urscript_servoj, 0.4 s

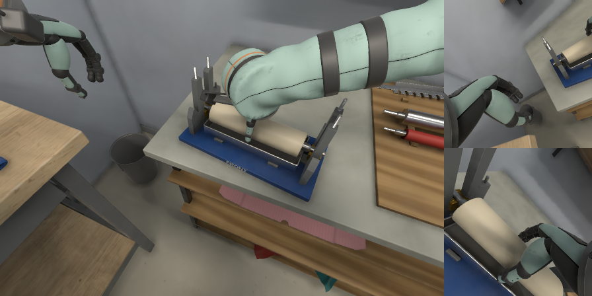R joints 128 46 -104 107 104 -97 149, 565 -78 58, 1 1 -100, 87 -50 0, 71, tips 13 -2 104, 18 81 105, 4 81 105. L joints 121 88 -75 121 114 -90 83, 523 218 201, 0 -1 -100, -99 11 0, 30, tips 12 -18 104, 18 -61 105, 4 -61 105. Torso joints 122. Base. Head 0 34. Camera 236 1 396, 62 0 -79, 0 -100 0
servoj([2.2398, 0.8075, -1.8116, 1.8741, 1.8185, -1.6915, 2.6035]) # right
rq_move(31) # right
set_thumb([0.013, -0.002, 0.104]) # right
set_index([0.018, 0.081, 0.105]) # right
set_middle([0.004, 0.081, 0.105]) # right
servoj([2.1052, 1.5436, -1.3157, 2.1078, 1.9889, -1.5672, 1.4518]) # left
rq_move(159) # left
set_thumb([0.012, -0.018, 0.104]) # left
set_index([0.018, -0.061, 0.105]) # left
set_middle([0.004, -0.061, 0.105]) # left
set_torso([0.122])
set_base([0.000, 0.000, 0.0000])
set_head([0.0002, 0.6008])

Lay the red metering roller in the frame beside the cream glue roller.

servoj([2.2678, 0.8218, -1.8023, 1.8734, 1.8544, -1.7054, 2.5858]) # right
rq_move(44) # right
set_thumb([0.013, -0.001, 0.105]) # right
set_index([0.018, 0.080, 0.106]) # right
set_middle([0.004, 0.078, 0.105]) # right
servoj([2.1079, 1.5427, -1.3149, 2.1052, 1.9921, -1.5700, 1.4514]) # left
rq_move(158) # left
set_base([0.000, 0.000, 0.0002])
